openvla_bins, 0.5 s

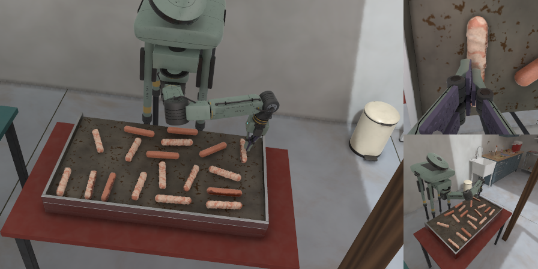R 197 46 1804, -27 70 66, -96 -20 -18, 0. Base. Camera 1284, 9 -73 -68

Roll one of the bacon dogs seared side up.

112 132 132 128 128 128 0 128 128 128
